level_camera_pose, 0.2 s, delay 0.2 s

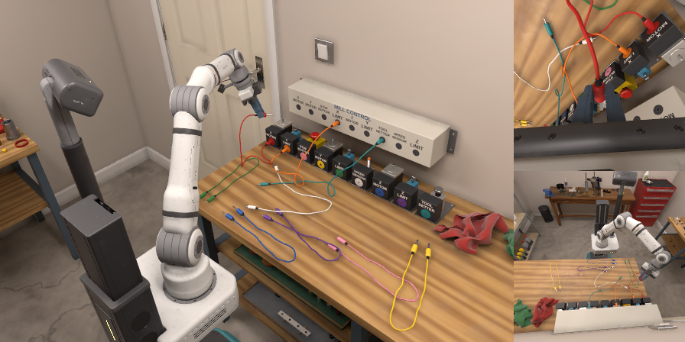R -67 871 1557, 37 93 -5, 9 1 100, 14. Base. Camera 1110, -5 59 81, 100 9 0
R483718639537593495509501600014 B500500500

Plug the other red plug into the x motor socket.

R495719647534593513464501593000
